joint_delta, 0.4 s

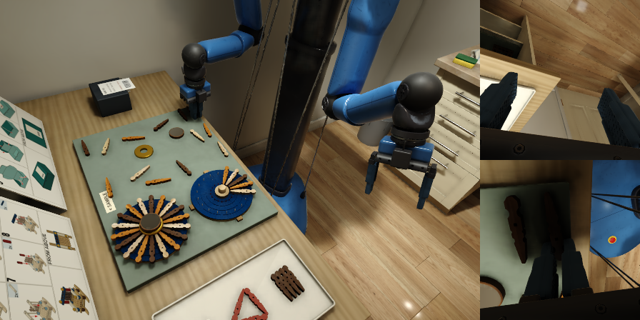R joints -2 -29 130 0 -101 -75, 255 -210 32, 0 0 -100, -97 22 0, 12. L joints 45 -4 140 0 -112 -45, 325 461 201, 29 29 -91, -4 96 29, 94. Torso joints 723. Base. Camera 873 402 693, -59 -38 -72, -61 79 8

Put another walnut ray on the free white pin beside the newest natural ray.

R500501512500487500489 B500500500
